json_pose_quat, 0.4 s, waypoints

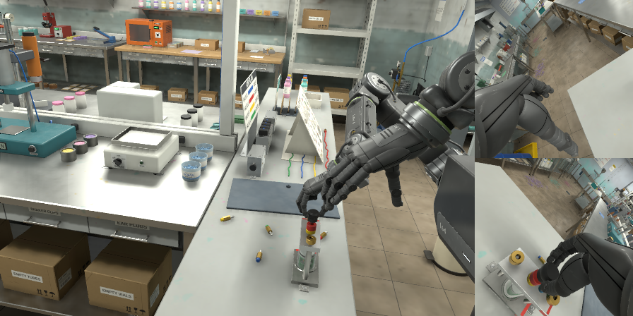R 461 -84 188, 0 0 -100, 100 1 0, 29, tips 10 16 105, 20 57 106, 6 59 106, -8 35 50, -18 34 45. L 486 300 455, 0 0 -100, -100 0 0, 81, tips 13 10 103, 18 -89 104, 3 -90 105, -11 -90 102, -24 -88 86. Base. Camera 665 771 719, 0 -91 -41, -100 -3 5
{"right": {"position": [0.461, -0.084, 0.188], "rotation": [0.000, -0.703, -0.711, 0.003], "gripper": 0.029, "thumb": [0.010, 0.016, 0.105], "index": [0.020, 0.057, 0.106], "middle": [0.006, 0.059, 0.106], "ring": [-0.008, 0.035, 0.050], "little": [-0.018, 0.034, 0.045]}, "left": {"position": [0.486, 0.300, 0.455], "rotation": [0.001, 0.707, -0.707, -0.001], "gripper": 0.081, "thumb": [0.013, 0.010, 0.103], "index": [0.018, -0.089, 0.104], "middle": [0.003, -0.090, 0.105], "ring": [-0.011, -0.090, 0.102], "little": [-0.024, -0.088, 0.086]}, "base": [0.000, 0.000, 0.000]}

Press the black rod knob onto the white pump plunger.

{"right": {"position": [0.456, -0.092, 0.228], "rotation": [0.000, -0.703, -0.711, 0.002], "gripper": 0.040, "thumb": [0.011, 0.010, 0.105], "index": [0.020, 0.067, 0.106], "middle": [0.006, 0.067, 0.106], "ring": [-0.008, 0.035, 0.051]}}
